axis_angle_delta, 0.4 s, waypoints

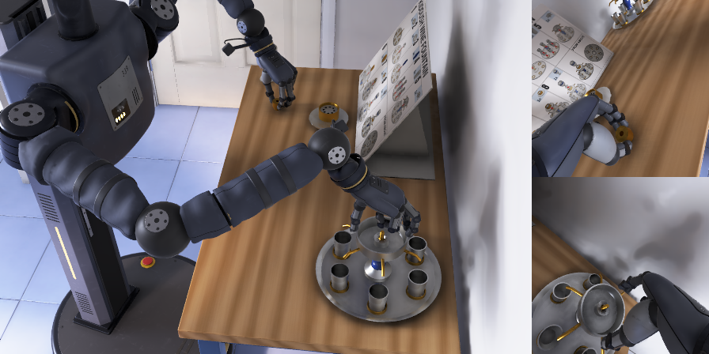R 701 -62 157, 0 -5 -100, 96 30 -1, 87, tips 15 -2 125, 23 99 126, 6 101 126, -10 40 65, -21 39 59. L 304 413 26, 1 0 -100, -92 39 -1, 20, tips 15 -27 124, 24 -62 125, 7 -62 125, -9 -40 59, -21 -40 53. Base. Camera 853 -927 1086, -30 67 -68, 93 37 -4

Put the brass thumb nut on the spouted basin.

right position: -0.9 -3.5 0.7; rotation: 0.62 0.75 0.24 0.1; gripper: 7.3; thumb: 0.0 0.4 0.0; index: 0.0 -0.3 0.0; middle: 0.0 -0.5 0.0; ring: 0.0 0.0 -0.2; little: 0.0 0.0 -0.2
left position: 3.9 -4.5 4.6; rotation: 0.58 0.81 -0.08 0.5; gripper: 0.6; thumb: 0.1 -1.3 -0.3; index: -0.1 0.6 -0.2; middle: -0.1 0.6 -0.2; ring: 0.0 -0.1 -0.2; little: 0.0 -0.1 -0.1
base: 0.0 0.0 0.0
